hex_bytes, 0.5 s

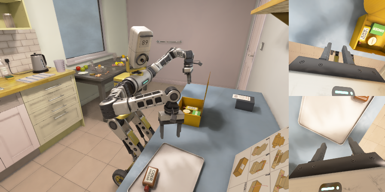R 116 485 600, -1 100 -10, -99 -3 -16, 70. L 349 410 1155, 13 99 -6, -42 0 -91, 35. Base. Camera 1434, -1 42 91, 100 2 0

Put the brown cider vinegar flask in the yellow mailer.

C97BE08D67AD865C325C0800800800800800800AF8800800800
